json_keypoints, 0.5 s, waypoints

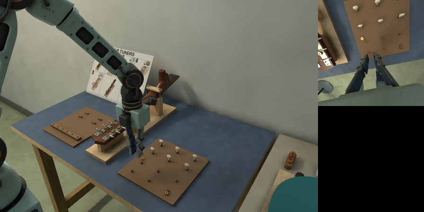R 442 -73 103, 0 0 -100, 14 -99 0, 19. Base. Camera -5 -602 672, 64 59 -50, 67 -74 -2
{"arm": {"points": [441.6, -73.4, 223.0, 439.2, -53.8, 103.1, 444.6, -92.0, 102.9]}, "base": [0.0, 0.0, 0.000]}

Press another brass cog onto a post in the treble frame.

{"arm": {"points": [429.9, -211.3, 174.2, 426.5, -192.3, 54.2, 432.8, -230.3, 54.2]}}
